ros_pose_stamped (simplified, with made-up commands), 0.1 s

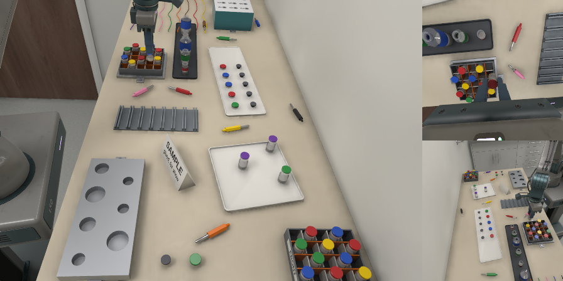R 439 359 108, -1 0 -100, -18 -98 0, 20. Camera 403 -495 587, 20 66 -72, 97 -22 7
pose: {position: {x: 0.4389, y: 0.3585, z: 0.1078}, orientation: {x: 0.996, y: -0.088, z: -0.003, w: 0.002}}
gripper: {position: 0.0203}

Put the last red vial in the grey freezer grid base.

pose: {position: {x: 0.4339, y: 0.3685, z: 0.0886}, orientation: {x: 0.996, y: -0.088, z: -0.003, w: -0.002}}
gripper: {position: 0.0164}
